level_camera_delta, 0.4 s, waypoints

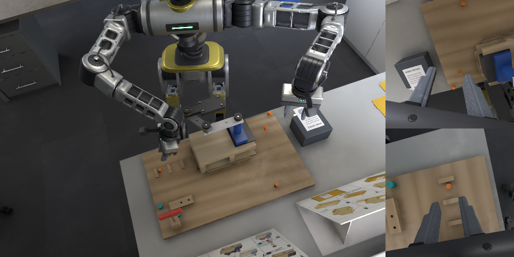R -211 964 506, -33 94 -10, -30 -1 95, 28. L 246 807 542, 0 100 -1, -98 0 20, 42. Base. Camera 1109, -9 84 53, 99 10 0

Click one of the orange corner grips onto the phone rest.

R473585487498500502500 L500500500 B500500500
